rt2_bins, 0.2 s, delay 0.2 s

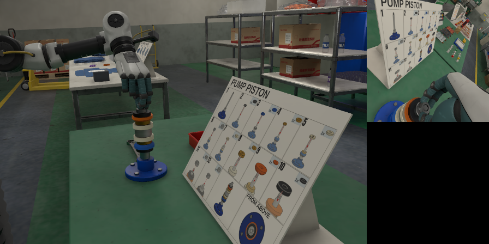R 578 -462 1003, -1 0 -100, 9 -100 -1, 13, tips 14 33 124, 24 61 125, 6 60 125, -10 43 56, -22 42 51. Base. Camera 333 -1316 1209, 38 88 -29, 91 -40 -4

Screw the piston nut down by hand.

0 128 128 128 128 128 127 255 128 126 129 128 129 128 128 129 128 128 128 128 128 128 128 128 128 128
